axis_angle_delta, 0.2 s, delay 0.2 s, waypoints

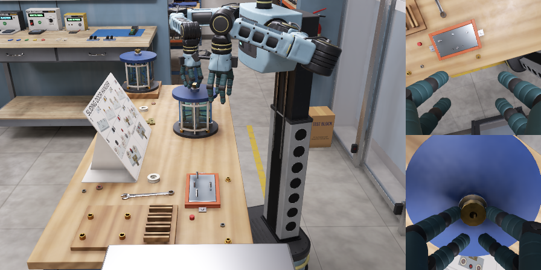R 345 -36 210, 0 0 -100, -27 96 0, 25, tips 18 -20 131, 19 21 131, -19 14 129, -19 -12 129. L 363 409 321, 1 -1 -100, -55 -84 0, 56, tips 19 36 131, 19 -37 131, -19 -36 131, -19 36 131. Base. Camera 732 1530 755, -24 -87 -44, -96 27 -1

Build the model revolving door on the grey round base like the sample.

right position: -0.1 0.2 0.0; rotation: -0.01 0.01 1.00 8.9; gripper: 3.0; thumb: 0.0 -0.3 0.0; index: 0.0 0.3 0.0; middle: 0.0 0.3 0.0; ring: 0.0 -0.2 0.0
left position: 0.0 -0.1 0.0; gripper: 5.7; thumb: 0.0 0.0 0.0; index: 0.0 0.0 0.0; middle: 0.0 -0.1 0.0; ring: 0.0 0.0 0.0
base: 0.0 0.0 0.0
